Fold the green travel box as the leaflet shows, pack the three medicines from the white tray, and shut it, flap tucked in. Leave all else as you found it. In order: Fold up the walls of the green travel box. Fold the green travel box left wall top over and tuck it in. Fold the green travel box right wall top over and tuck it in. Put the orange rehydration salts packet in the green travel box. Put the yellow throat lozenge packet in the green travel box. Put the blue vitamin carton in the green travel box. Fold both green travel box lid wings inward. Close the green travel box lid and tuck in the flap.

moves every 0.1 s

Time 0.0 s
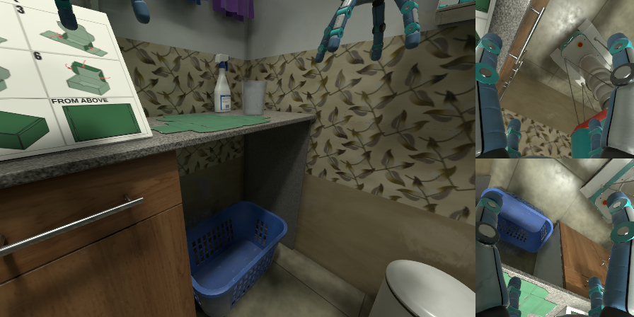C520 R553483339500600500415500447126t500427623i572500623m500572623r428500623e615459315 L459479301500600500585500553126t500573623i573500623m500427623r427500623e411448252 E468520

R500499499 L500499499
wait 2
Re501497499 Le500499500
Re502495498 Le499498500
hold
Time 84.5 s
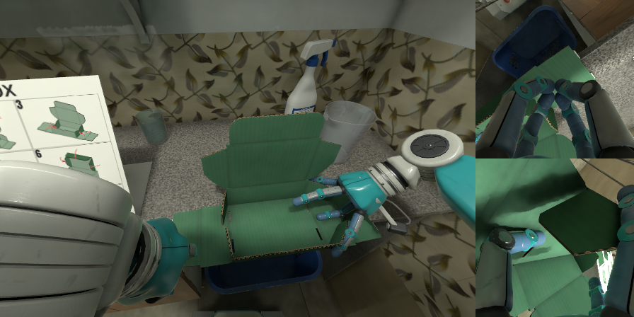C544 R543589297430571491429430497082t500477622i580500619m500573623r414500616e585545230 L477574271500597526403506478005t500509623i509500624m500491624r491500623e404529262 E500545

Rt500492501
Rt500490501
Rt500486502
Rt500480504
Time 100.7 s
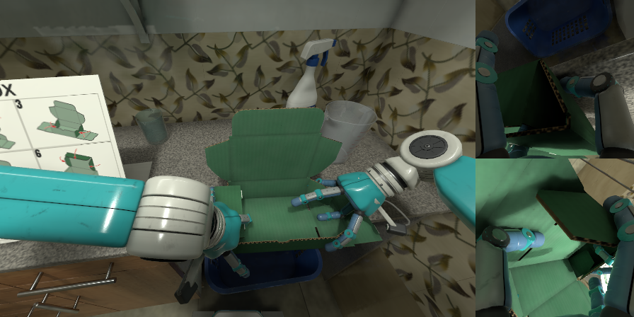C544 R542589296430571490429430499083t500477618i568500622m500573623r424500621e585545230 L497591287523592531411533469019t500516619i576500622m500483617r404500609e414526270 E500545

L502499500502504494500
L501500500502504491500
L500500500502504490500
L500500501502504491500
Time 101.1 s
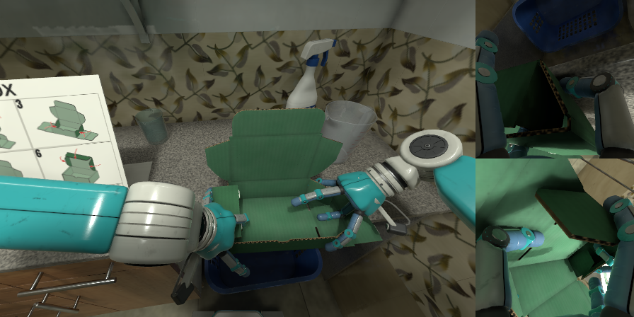C544 R542589296430571491429430499083t500476619i568500622m500573623r424500621e585545230 L497591288532589532414542470018t500515619i576500622m500483617r404500609e410527268 E500545

L501499501502504494500
L502499500
Lt500477482m500522491
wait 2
L502499500502504495500
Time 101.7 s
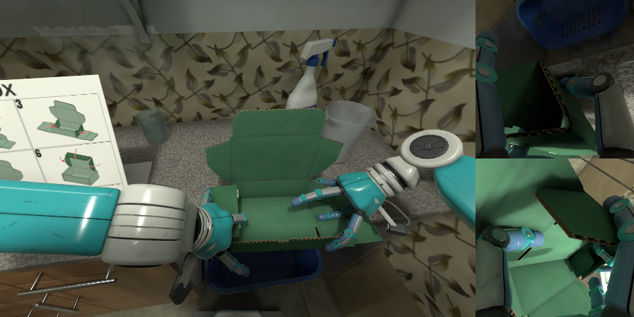C544 R542589296431571491428430499083t500476619i568500622m500573623r424500621e585545230 L497591288534588533415544470019t500515619i576500622m500483618r404500609e408527267 E500545

L501500501502504491500m500524489e487498496
L500500501503504490500
L501500501503504491500
L502499500502504494500
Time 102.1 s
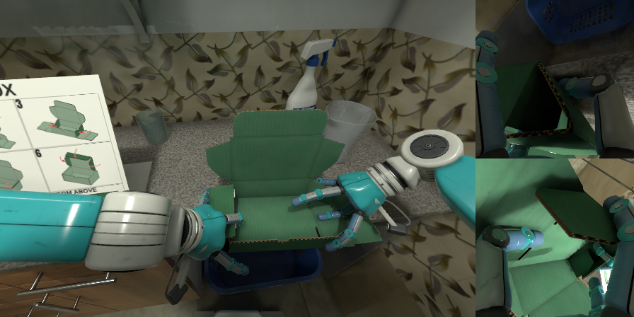C544 R543589297431571491428430498083t500476619i568500622m500573623r424500621e585545230 L496592288544584533421553470016t500514618i576500622m500484617r404500608e404527264 E500545

Lm500522490
L503498500
hold
hold
L503494500t500488492m500511496r503500502
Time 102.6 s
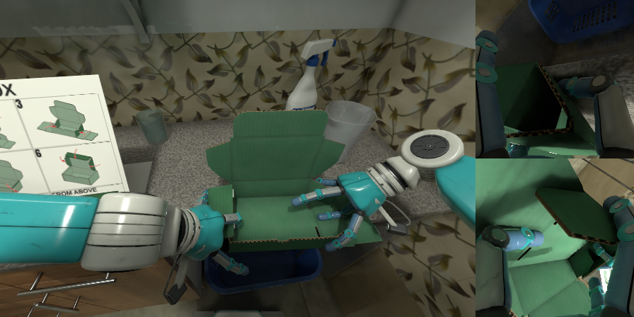C544 R542589296431571491428430498083t500476619i568500622m500573623r424500621e585545229 L496592288545583533422554470016t500513618i576500622m500484617r404500608e403527264 E500545

L503489500t500500499m500501500r500500501
L503485500t500502500m500499500
L503484500t500503500m500498500
L502484500t500502500m500499500r501500501
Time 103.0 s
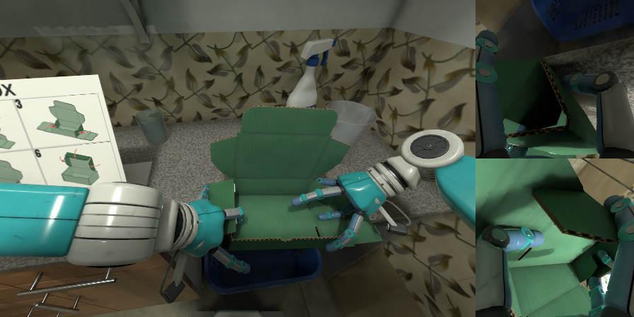C544 R543589296430571491429430498084t500476619i569500622m500573623r423500621e585545230 L497586288546582533422555471028t500519620i576500622m500477619r403500608e402526265 E500545

L500483500502503500500r500500499
Rt500498505 L498483500503504501500t500497498m500503499r499500499
Rt500498506 L497483501503506502500t500494497r501500500
Rt500498506 L495483501504510504500t500492496m500503499r501500501
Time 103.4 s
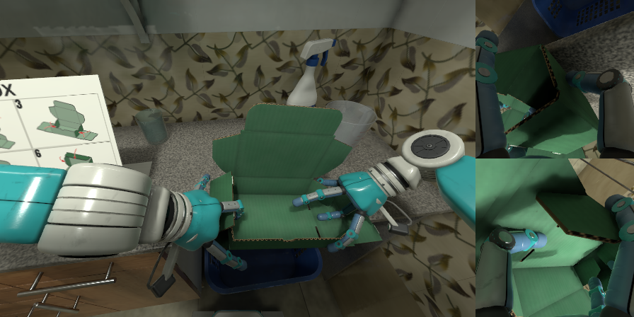C544 R543590296431571491428430498078t500481620i570500621m500573623r424500621e585545230 L495580288546582533419554479033t500524621i576500622m500478618r403500607e400523268 E500545

Rt500494506 L491483500506513506500t500491495m500503499
Rt500487504 L489483500506514506500t500490495m500503499e492476518
Rt500482502 L490483500506515507500t500491495m500503499
L490484500506515507500t500493496
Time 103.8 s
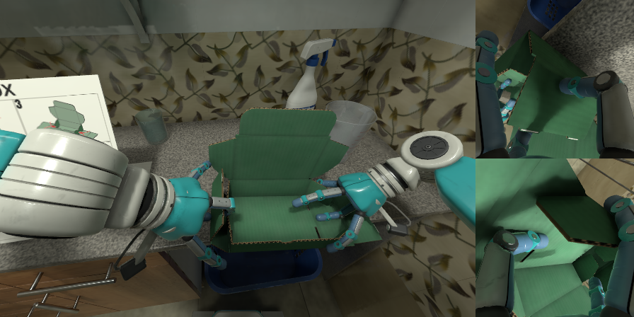C544 R543590296430571490429430498078t500481620i569500622m500573623r425500622e585545230 L491572288545584531412547503021t500515616i576500622m500481617r404500608e397513275 E500545

L489485500506514506500t500499499i501500499m500500501
Rt500490503 L485488501507513504500t500504503m500500501
Rt500486504 L481491502508513502500t500506504
Rt500482504 L478495502509513500500
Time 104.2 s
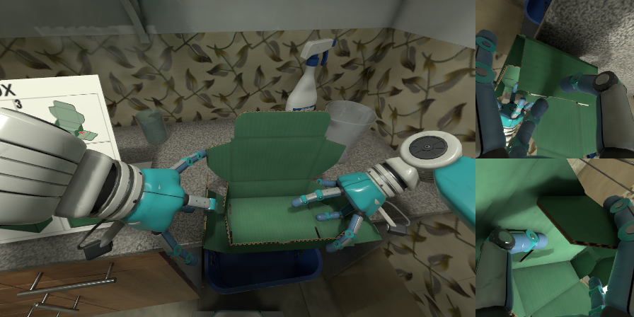C544 R543590296430571490429430498079t500480620i568500622m500573623r425500622e585545230 L484568288548582531413541526024t500518619i577500621m500481618r404500609e391504278 E500545

Rt500478504 L477497502509512499500t500504501i504500498m500499501
Rt500474504i493500502 L485498501505507499500t500506502i509500495m500494503
Rt500472504 Lt500507503i515500491m500492504
Lt500508503i514500491m500492503
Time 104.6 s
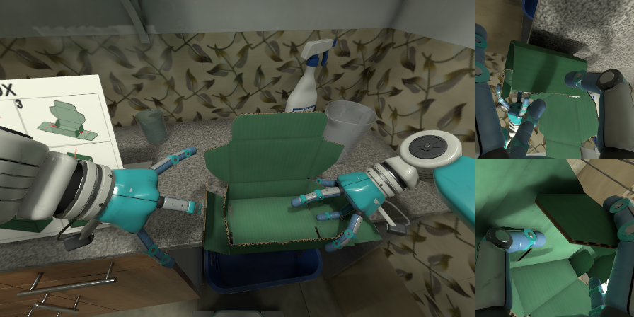C544 R542589296430571490429430498082t500478619i568500622m500573623r425500622e585545230 L479567289551580532416540536036t500524621i587500616m500475621r404500609e383499275 E500545

L501500501500500500500t500506502i511500492
Lm500497501
Rt500494504r506500502 Lt500502501i504500497m500498501
Rr506500501
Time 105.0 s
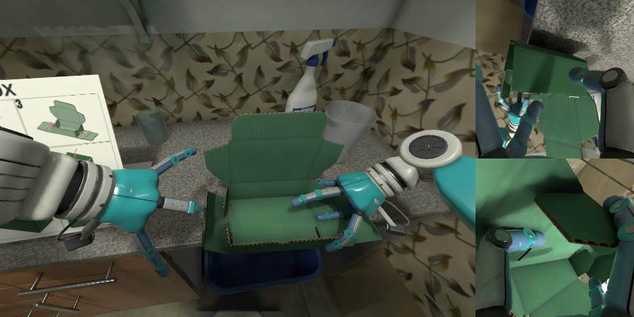C544 R542590296430571490429430498081t500478619i568500622m500573623r425500622e585545230 L479568289552580532416540536045t500529623i596500609m500471623r404500609e383500275 E500545

Rt500492505
Rt500488505r504500501 Lm500499500
Rt500484505i492500502
Rt500481504
